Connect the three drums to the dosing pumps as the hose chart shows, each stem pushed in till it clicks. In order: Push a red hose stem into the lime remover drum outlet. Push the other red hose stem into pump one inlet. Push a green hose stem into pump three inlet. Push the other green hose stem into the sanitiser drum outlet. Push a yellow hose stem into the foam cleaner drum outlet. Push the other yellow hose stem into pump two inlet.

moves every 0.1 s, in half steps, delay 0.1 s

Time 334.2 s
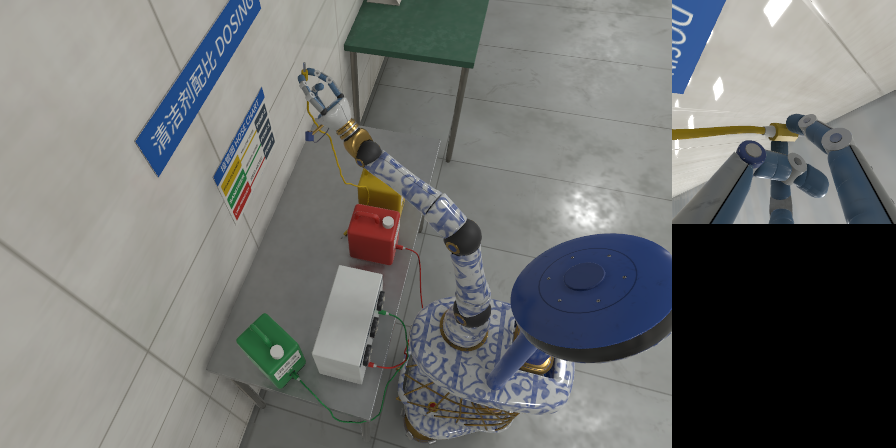C557 R469705492441436550549423459022t500528603i513504650m485503650e564769409

hold
hold
hold
hold
hold
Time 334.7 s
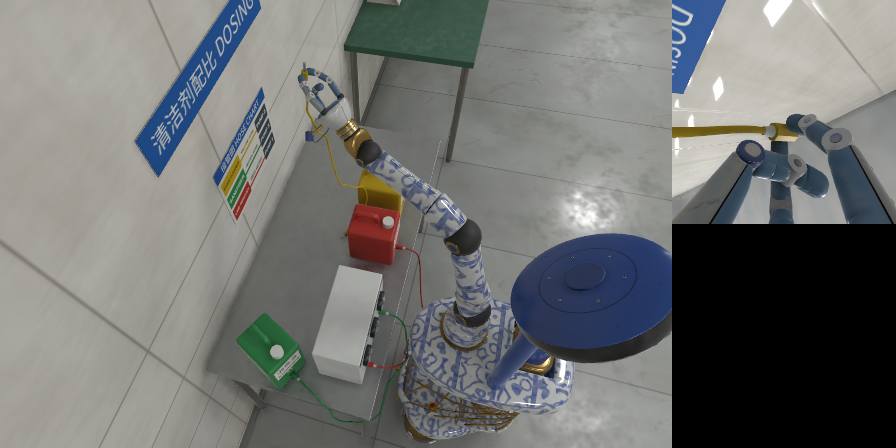C557 R469705492441436550549423459022t500528602i513504650m485503650e564769409

hold
hold
hold
hold
hold
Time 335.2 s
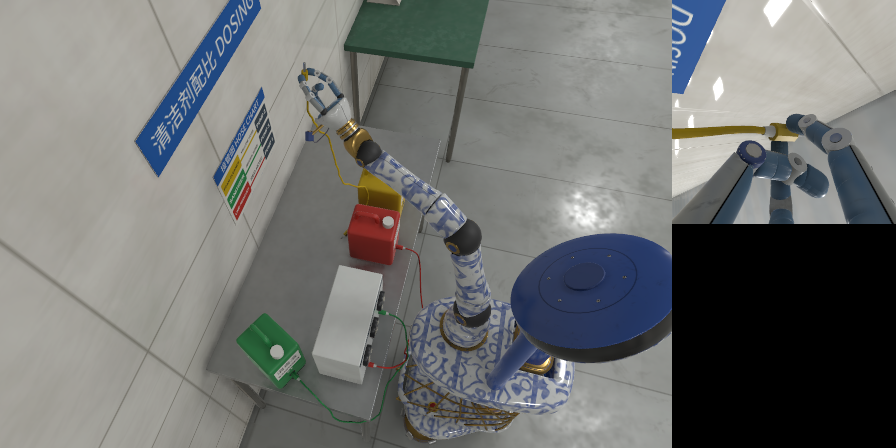C557 R469705492441436550549423459022t500528602i513504650m485503650e564769409

hold
hold
hold
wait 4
R497494496502500501500
R497486492503498504500
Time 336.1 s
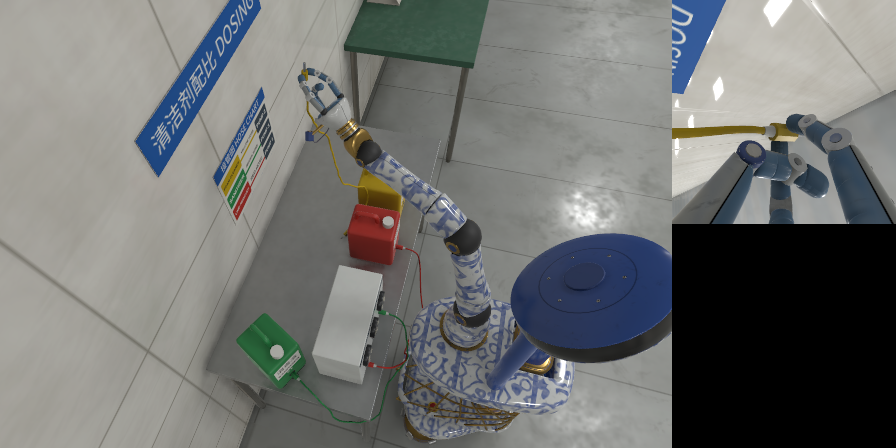C557 R469705492441436550549423459022t500528602i513504650m485503650e564769409

R494476486505496507500
R493468478507496508500
R491464473507496508500
R489462468508494511500
R489462465508494511500
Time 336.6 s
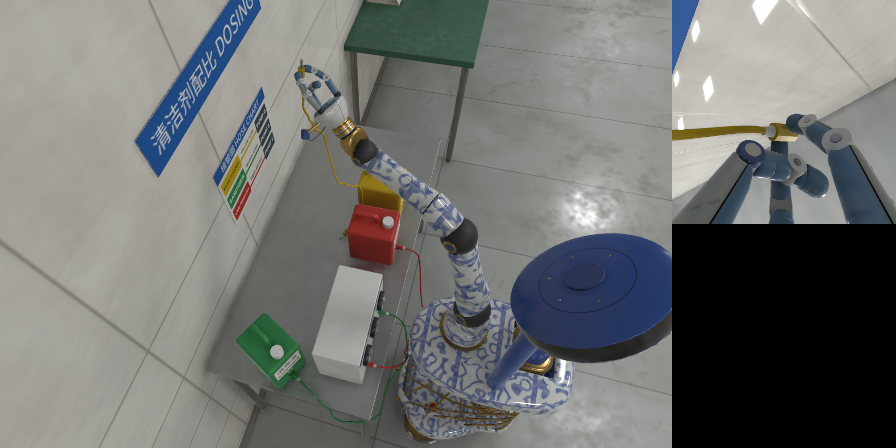C557 R467699487443431545554428457022t500528603i513504650m485503650e562770411

R487466464506494510500
R486472461505492507500
R484474456505492507500
R481476450506490505500e495502502
R477478443504490505500e496502500
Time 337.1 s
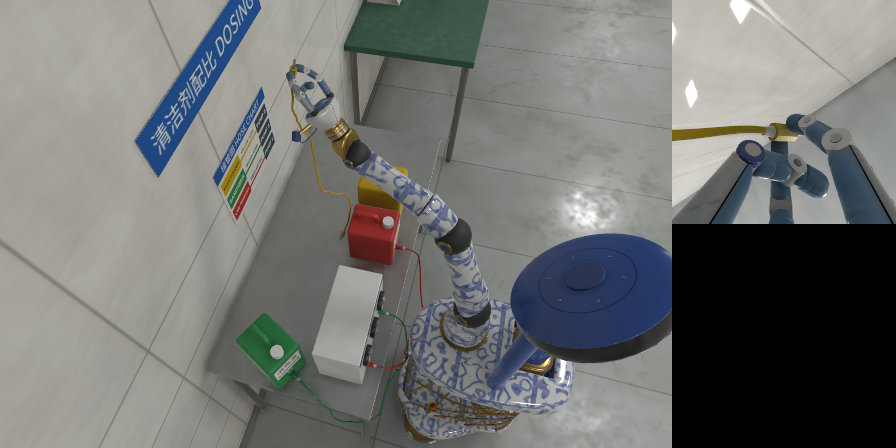C557 R464690477447424538562435457022t500528602i513504650m485503650e558771411

R479480440504488506500
R477482435504488506500
R475482434504488505500
R478484437503486504500
R479486435503486504500
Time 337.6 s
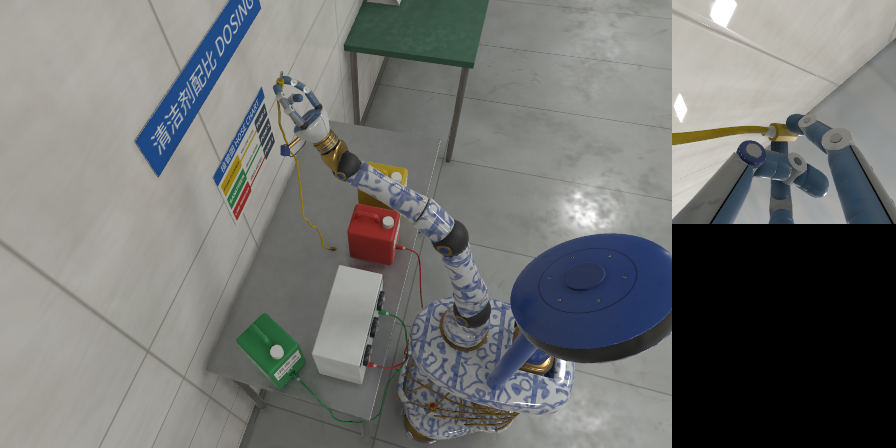C557 R458685461447421530569439461022t500528603i513504650m485503650e556771410

R479488435503486504500
R478490433503486504500
R478492433503486504500
R478492433503486504500
R479492435503486504500
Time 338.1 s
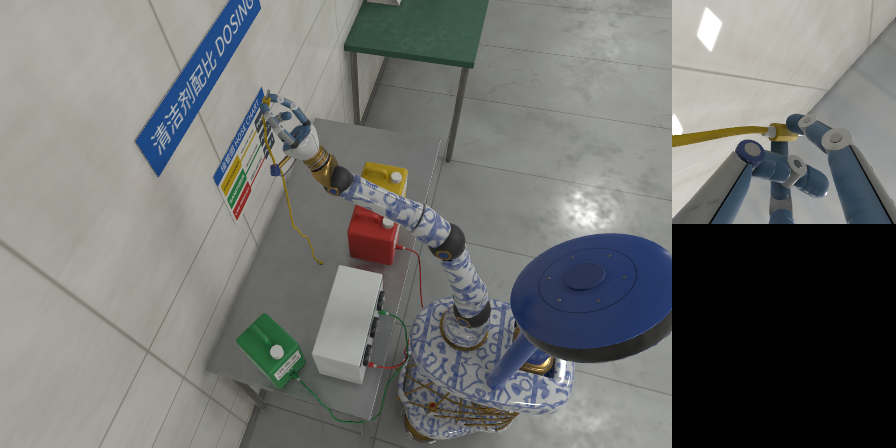C557 R452682443446419522575442469022t500528603i513504650m485503650e554772407

R483492442503486504500
R486492448501488503500
R489492456501490503500
R489492461502492501500
R489494465502492501500
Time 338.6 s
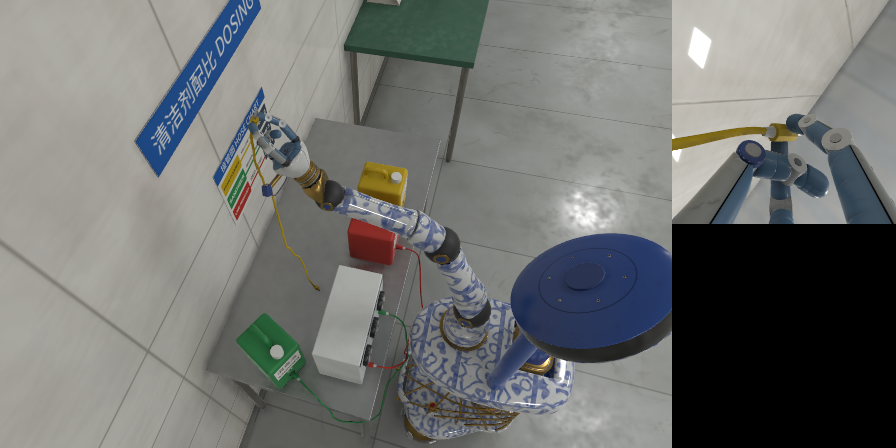C557 R447680429447417516580444477022t500528602i513504650m485503650e550773405

R492494467501492503500
R496494469499492502500
R496494473500494500500
R497494479502496501500
R497494485502496501500
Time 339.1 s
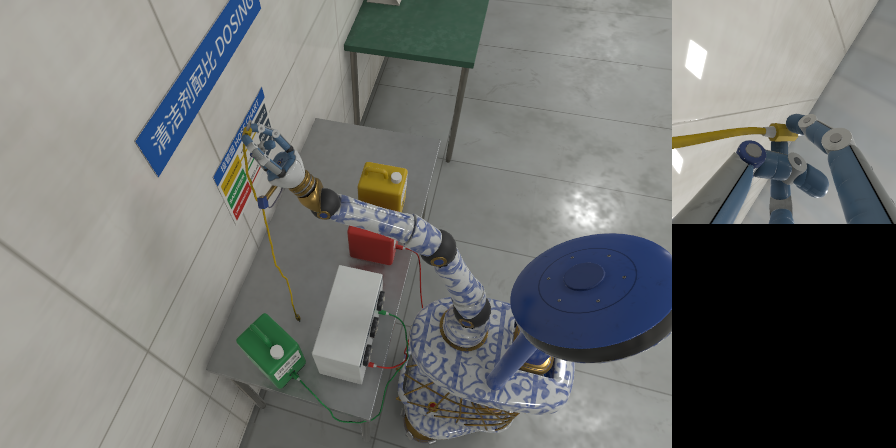C557 R445679420446416512582445483022t500528603i513504650m485503650e548773404

R499494488
R500494491501498503500
R502492492501498503500
R500492496
R502492496
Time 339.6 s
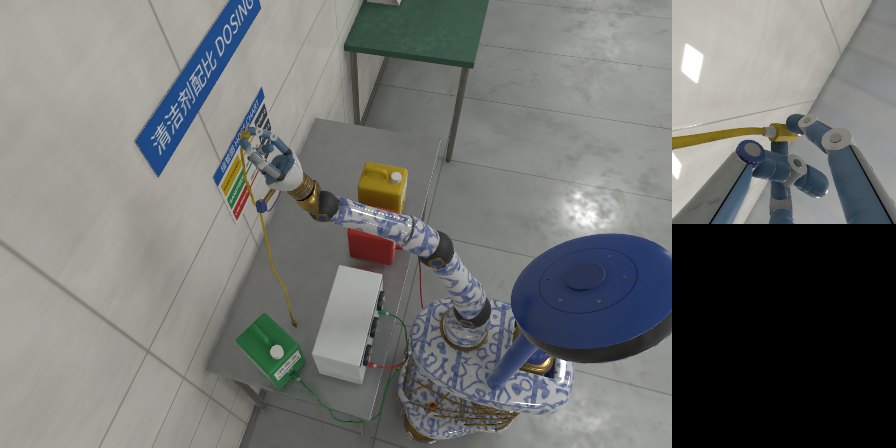C557 R445677417447416510583446484022t500528602i513504650m485503650e546774403

R502494496499498502500
R500496496
hold
R500498500
hold
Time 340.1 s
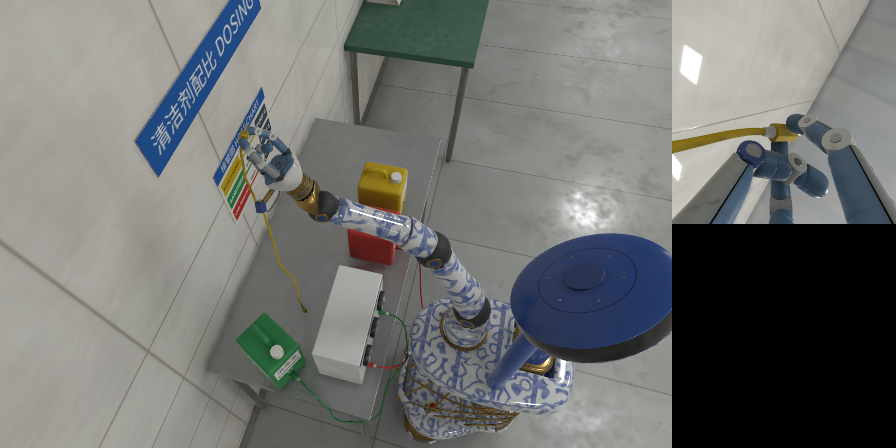C557 R445676416448415510583447485022t500528602i513504650m485503650e545775403

hold
hold
hold
hold
hold
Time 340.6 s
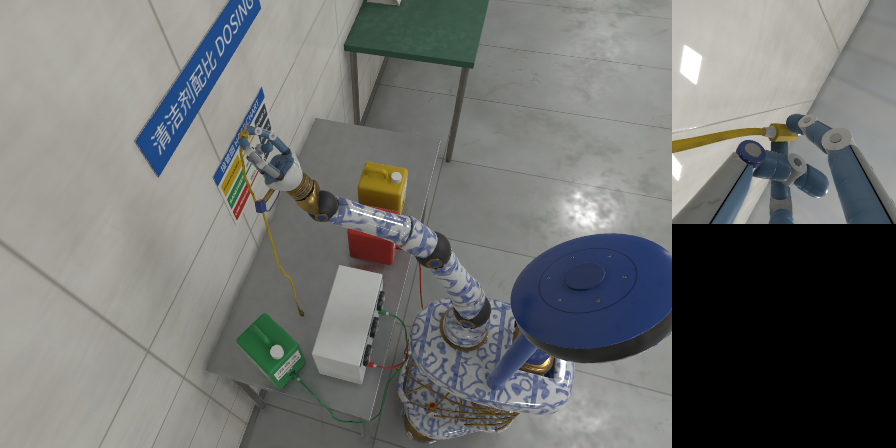C557 R445676416448415510583447485022t500528603i513504650m485503650e545775403

hold
hold
hold
hold
hold
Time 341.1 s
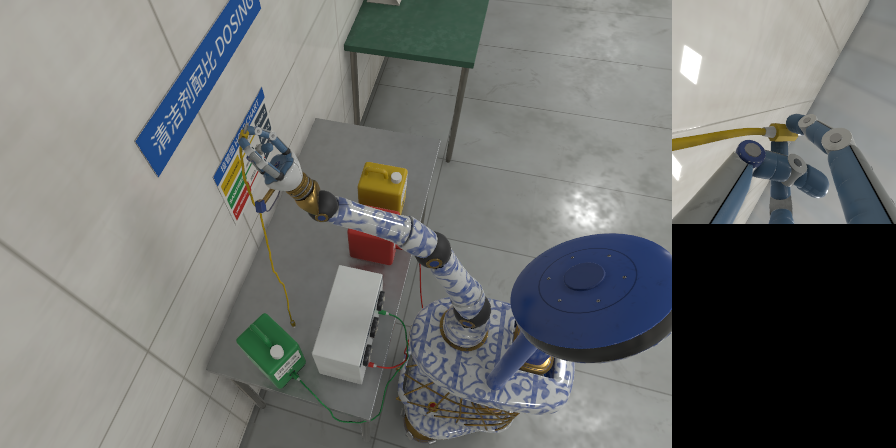C557 R445676416448415510583447485022t500528602i513504650m485503650e545775403

hold
hold
hold
hold
hold
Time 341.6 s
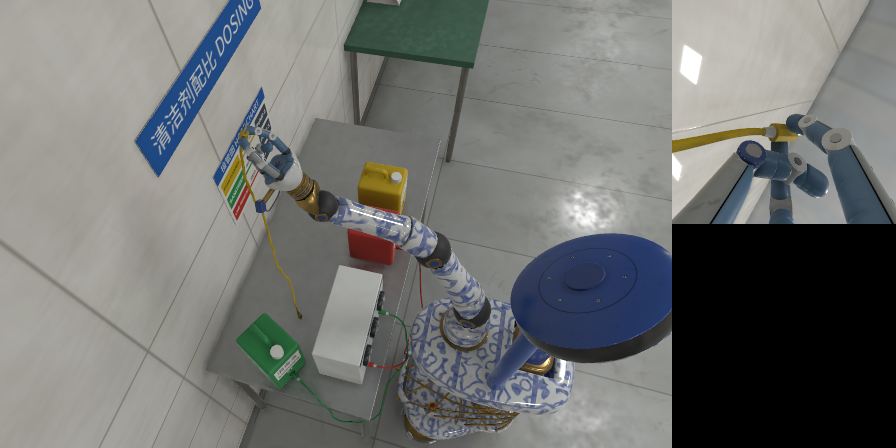C557 R445676416448415510583447485022t500528603i513504650m485503650e545775403

hold
hold
hold
hold
hold
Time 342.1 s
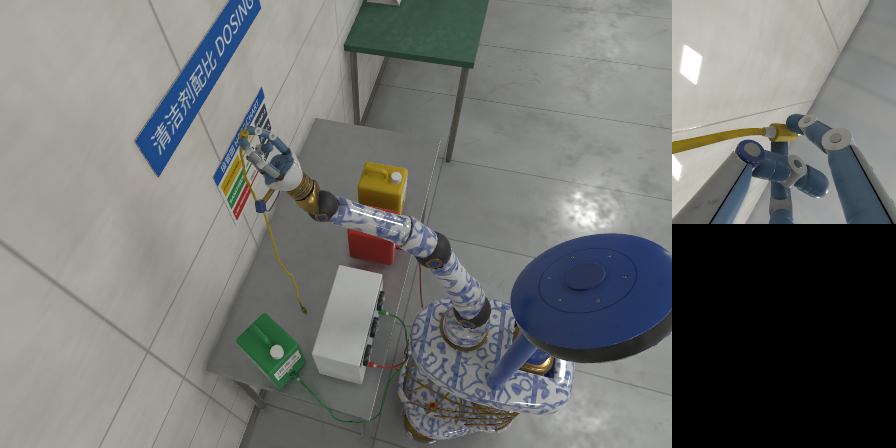C557 R445676416448415510583447485022t500528603i513504650m485503650e545775403

hold
hold
hold
hold
hold
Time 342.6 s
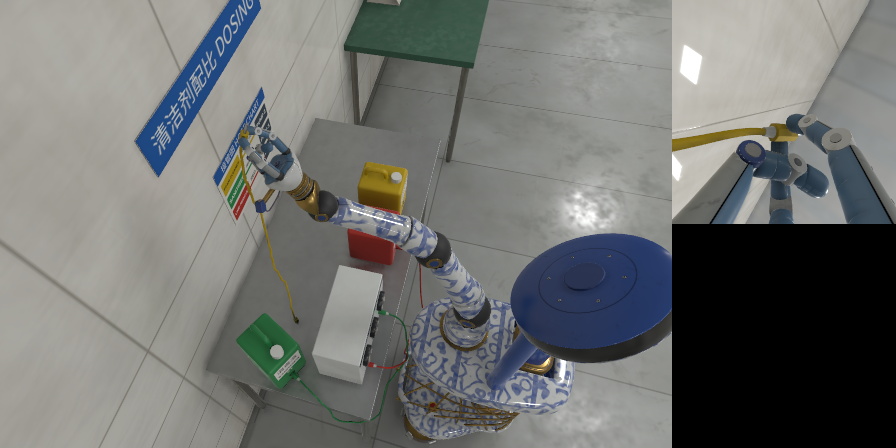C557 R445676416448415510583447485022t500528602i513504650m485503650e545775403

hold
hold
hold
hold
hold
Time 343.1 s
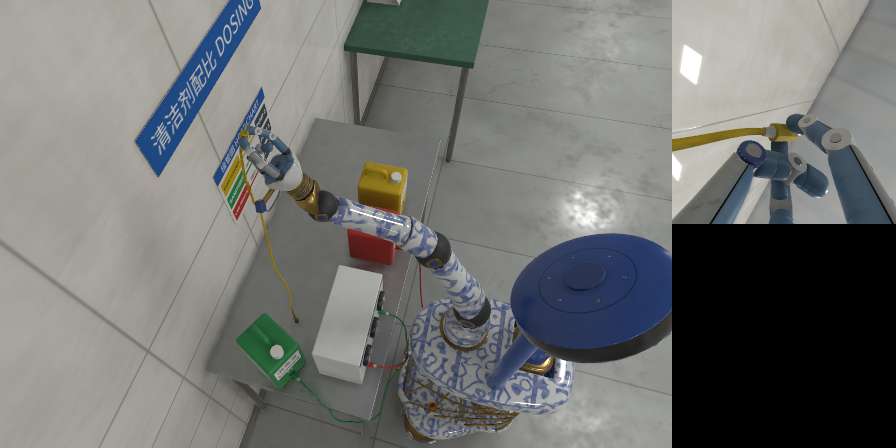C557 R445676416448415510583447485022t500528603i513504650m485503650e545775403

hold
hold
hold
hold
hold
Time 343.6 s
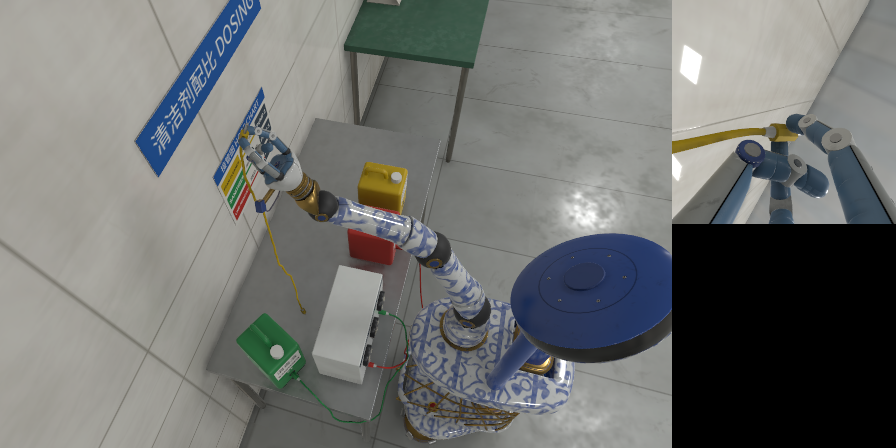C557 R445676416448415510583447485022t500528602i513504650m485503650e545775403

hold
hold
hold
hold
hold
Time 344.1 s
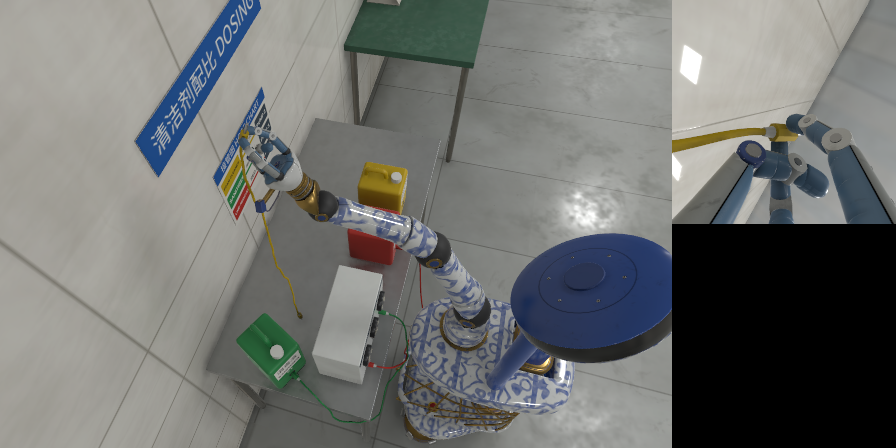C557 R445676416448415510583447485022t500528602i513504650m485503650e545775403

hold
hold
hold
hold
hold
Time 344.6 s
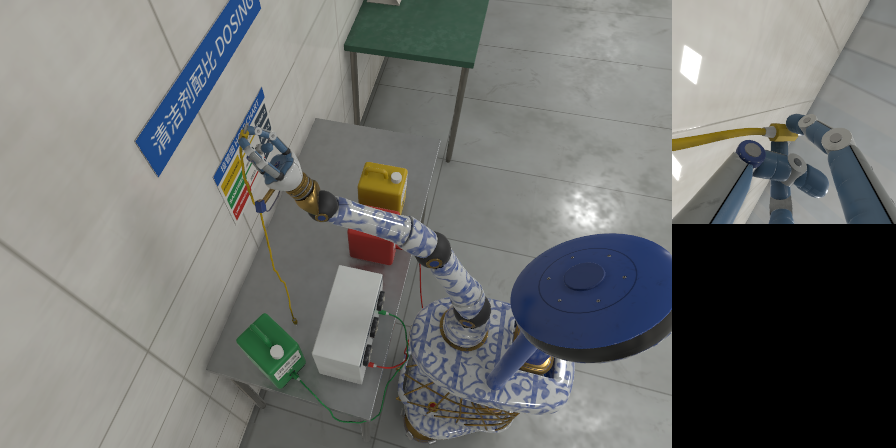C557 R445676416448415510583447485022t500528603i513504650m485503650e545775403

hold
hold
hold
hold
hold
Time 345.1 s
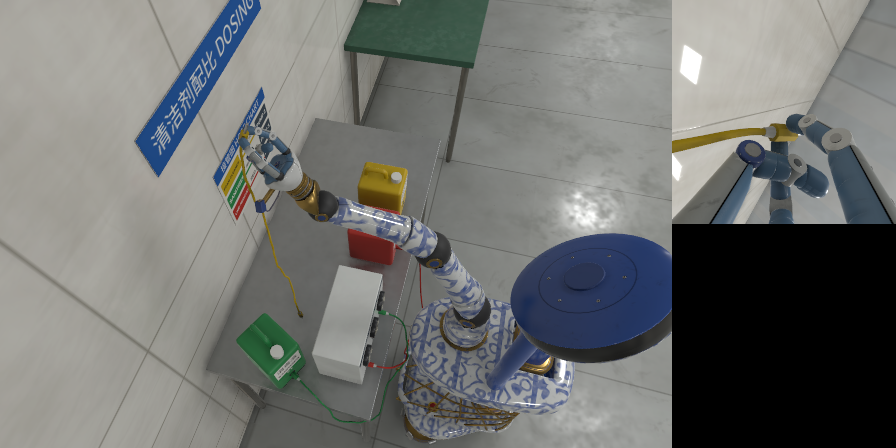C557 R445676416448415510583447485022t500528602i513504650m485503650e545775403

hold
hold
hold
hold
hold
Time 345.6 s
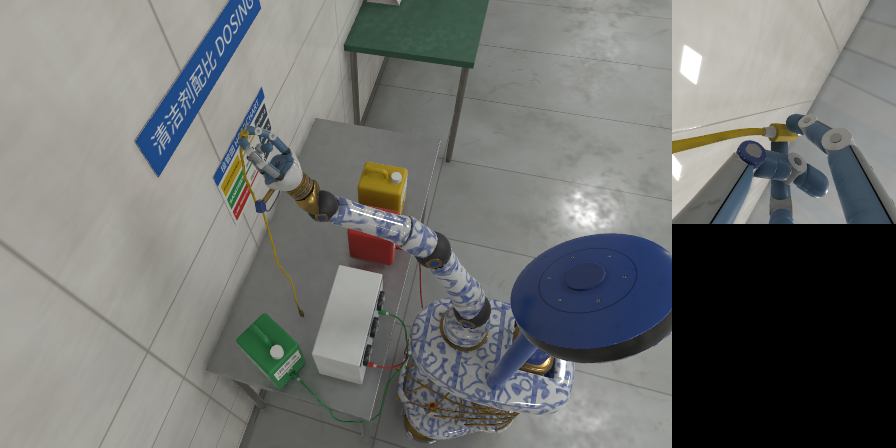C557 R445676416448415510583447485022t500528603i513504650m485503650e545775403

hold
hold
hold
hold
hold
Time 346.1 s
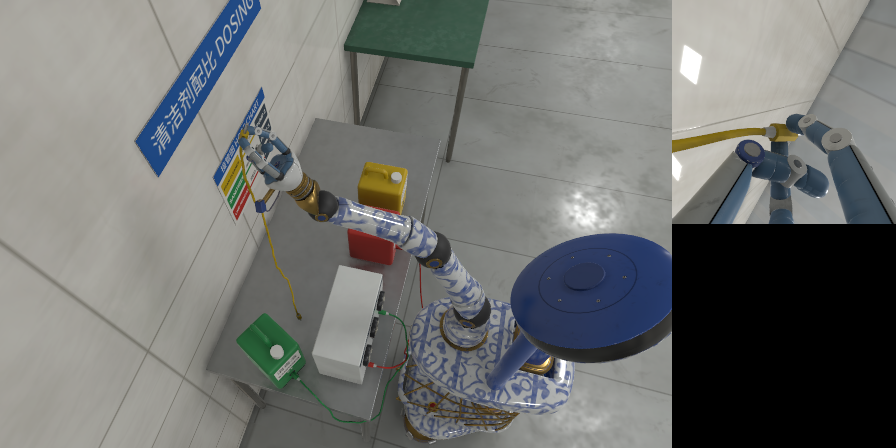C557 R445676416448415510583447485022t500528603i513504650m485503650e545775403

hold
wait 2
R500500504
R498502508501502498500
R496504516
R494506521499504497500
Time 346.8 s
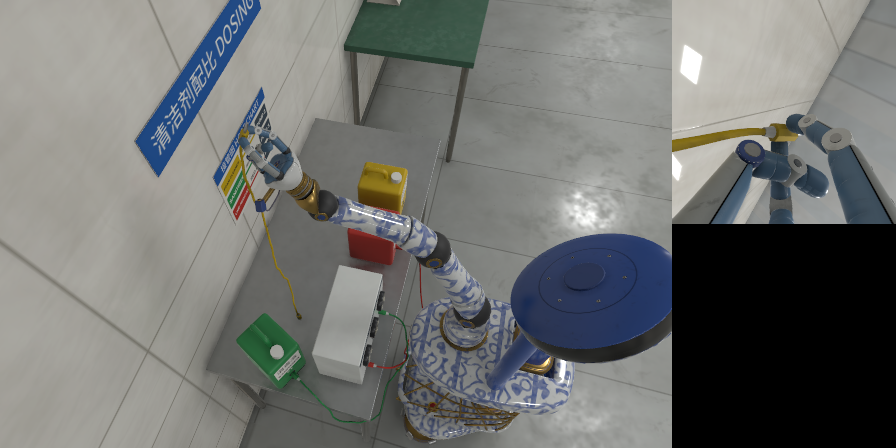C557 R445676417447416510583447485022t500528602i513504650m485503650e545775404

R493508528499504497500
R494508529500506496500
R496508529500506496500
R496510529498506495500
R496514534498506495500
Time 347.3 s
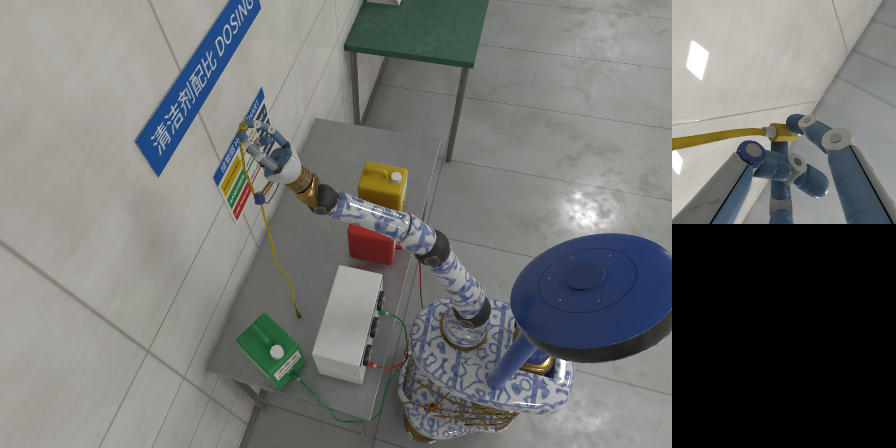C557 R443678423445417512581444481022t500528602i513504650m485503650e545775405

R500516536497508496500
R501518538498510495500
R499518542498510495500
R499520547496510494500
R499524547497510492500
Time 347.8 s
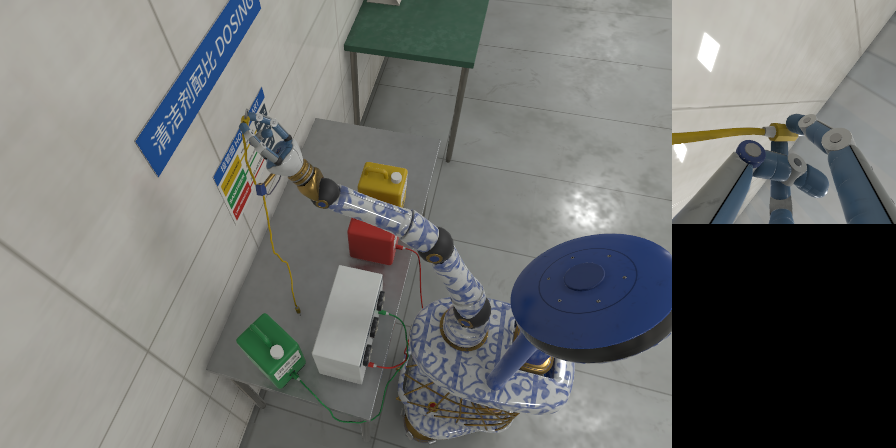C557 R442683433443420517576440476022t500528603i513504650m485503650e547774407

R501526552497510492500
R500528558496510491500
R498534566494510490500
R500538567495510488500
R506538568496510489500
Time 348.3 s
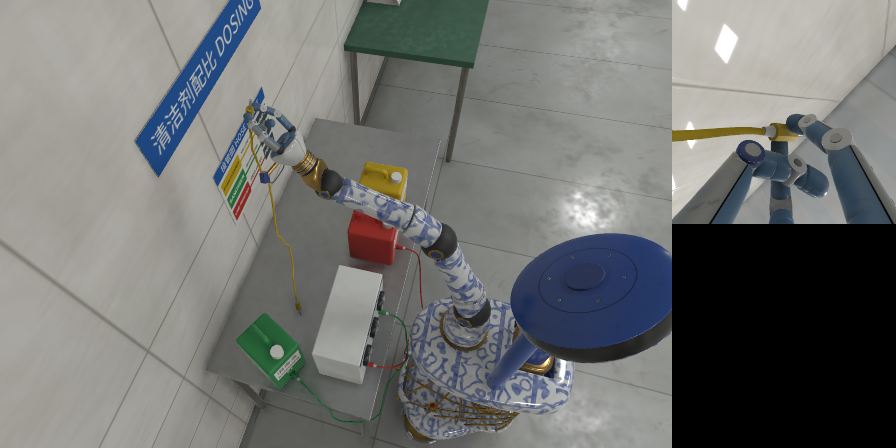C557 R442690448438425525569434472022t500528602i513504650m485503650e550774409

R509540565494510490500
R514542561494508490500
R518542556494504490500
R521542556496504491500
R521546556496504491500
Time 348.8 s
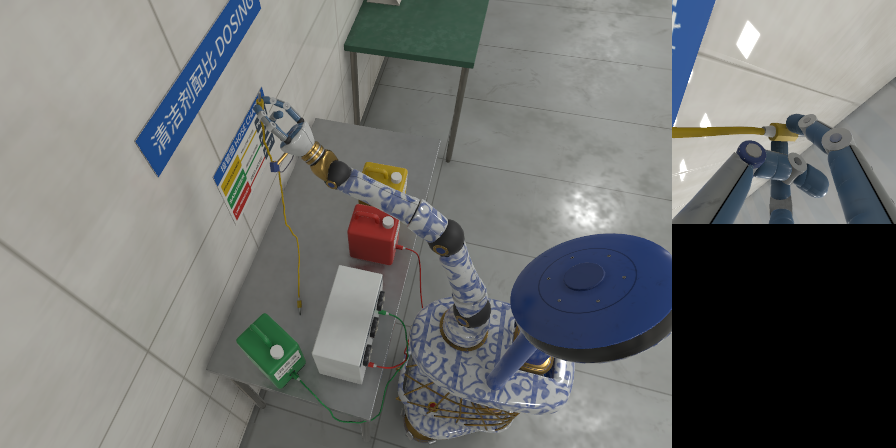C557 R444702465434432532561426470022t500528603i513504650m485503650e555772411

R519548555494502490500
R518548552494502490500
R518548548495502488500
R520548544495500488500
R532550539494498490500
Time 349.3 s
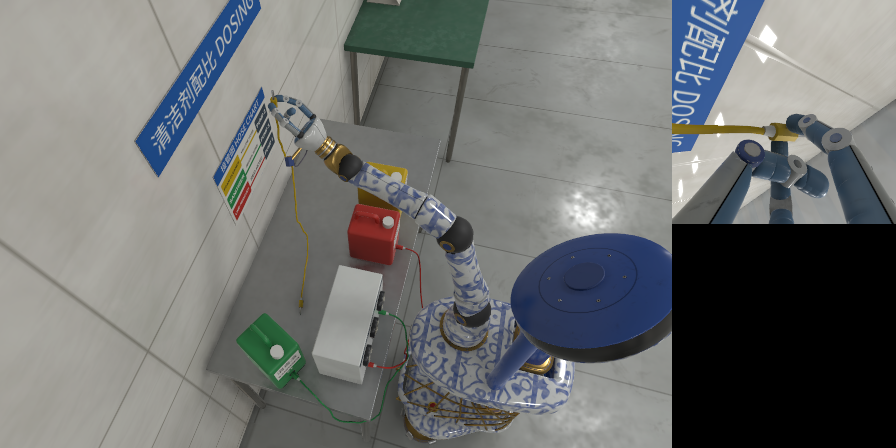C557 R449715479429440536553420472022t500528603i513504650m485503650e560771412

R548554533494494490500
R568554526495488488500
R583554518496482487500
R586554508496480487500
R582552497495480488500
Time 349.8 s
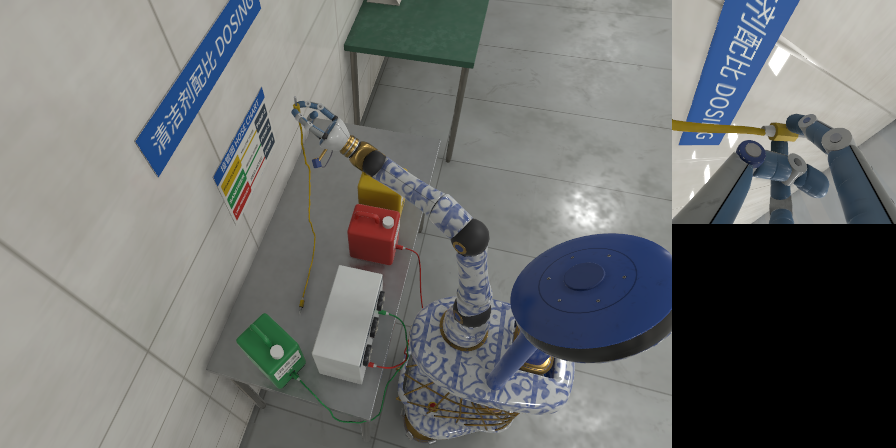C557 R463729486421449533547414480022t500528602i513504650m485503650e570768407

R578548488496482487500
R576546483496482487500
R576546478496482487500
R576546478498482486500
R573542479500482487500
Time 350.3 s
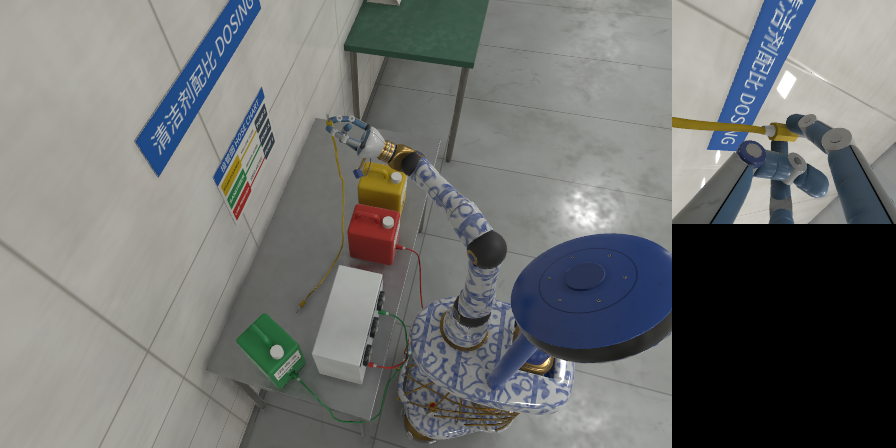C557 R484743483411460522539408491022t500528603i513504650m485503650e578766397

R565536482499484488500
R548526486500488491500
R531516491501492494500
R515506497
R504502500500498500500
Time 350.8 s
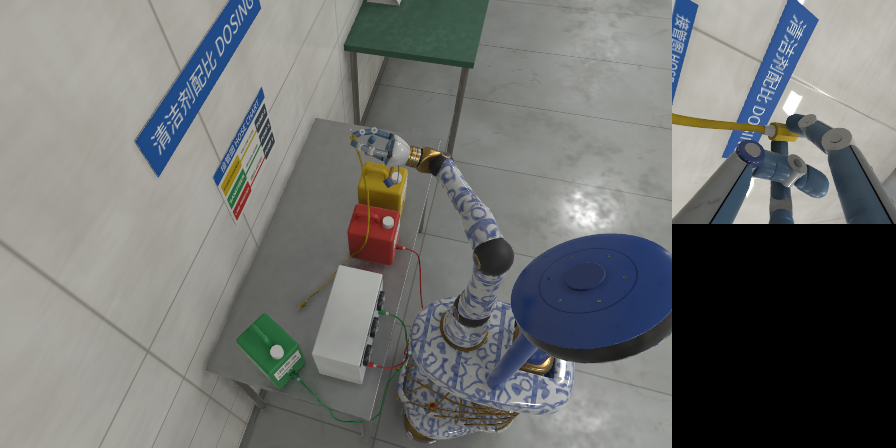C557 R499752478406469512531405496022t500528602i513504650m485503650e580766393

R498500499500498500500
hold
hold
R500498500
hold
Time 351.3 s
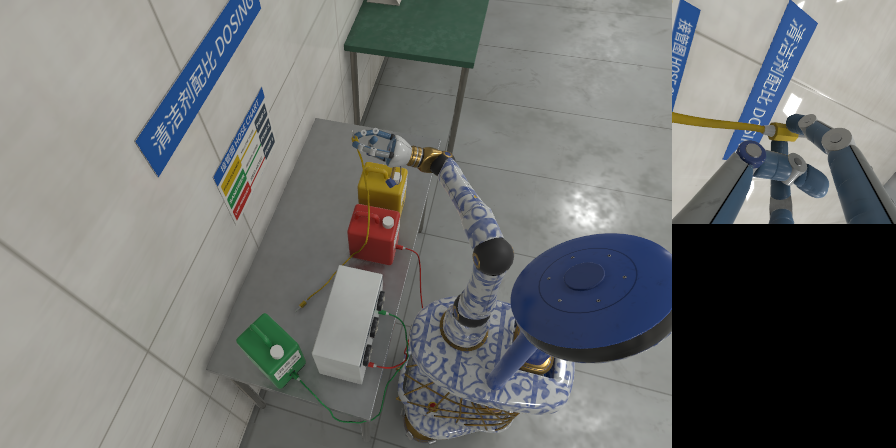C557 R499752478406469511531405496022t500528602i513504650m485503650e580766393

R503500499
R508506497501498498500
R514514494500498496500
R522524491498496495500
R529530488499494493500
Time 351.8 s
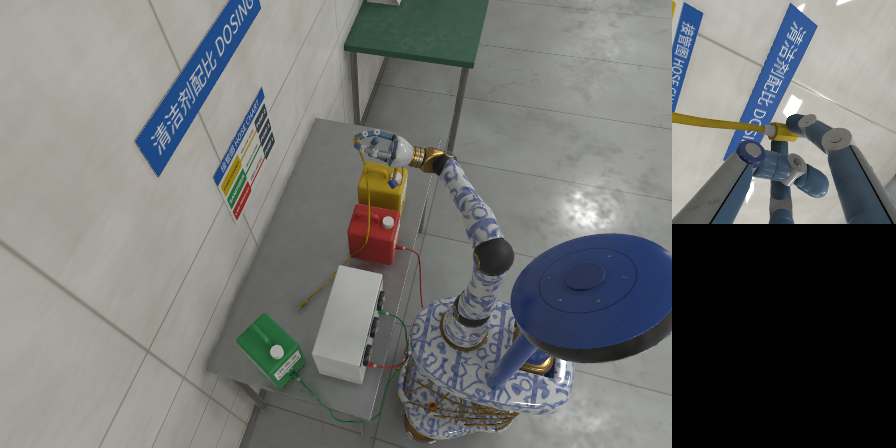C557 R501754477405470510529405496022t500528603i513504650m485503650e580766392

R534538486500492491500
R539544484499492488500
R548552482498492486500
R554560478499490484500
R561568477500490482500e496500500
